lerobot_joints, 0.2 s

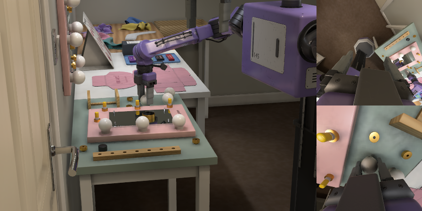R joints 130 108 37 100 -76 -93 7, 354 -563 30, 0 0 -100, 33 -94 0, 47. L joints 154 40 59 99 94 123 -146, 420 180 453, 0 0 -100, 46 -89 0, 94. Torso joints 766. Base. Camera 968 1364 662, -31 -90 -31, -94 33 -2
{"right_j1.pos": 129.7, "right_j2.pos": 107.9, "right_j3.pos": 36.8, "right_j4.pos": 99.7, "right_j5.pos": -76.4, "right_j6.pos": -92.7, "right_j7.pos": 7.1, "right_grip.pos": 50, "left_j1.pos": 153.8, "left_j2.pos": 40.1, "left_j3.pos": 58.6, "left_j4.pos": 98.7, "left_j5.pos": 94.3, "left_j6.pos": 122.6, "left_j7.pos": -146.0, "left_grip.pos": 100, "t1.pos": 766.1, "forward.pos": 0.0, "left.pos": 0.0, "turn_left.pos": 0.0}

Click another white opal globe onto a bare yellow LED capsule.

{"right_j1.pos": 129.6, "right_j2.pos": 108.1, "right_j3.pos": 37.7, "right_j4.pos": 100.0, "right_j5.pos": -76.0, "right_j6.pos": -93.7, "right_j7.pos": 7.4, "right_grip.pos": 39, "left_j1.pos": 153.8, "left_j2.pos": 40.1, "left_j3.pos": 58.6, "left_j4.pos": 98.7, "left_j5.pos": 94.3, "left_j6.pos": 122.6, "left_j7.pos": -146.0, "left_grip.pos": 100, "t1.pos": 766.1, "forward.pos": 0.0, "left.pos": 0.0, "turn_left.pos": 0.0}
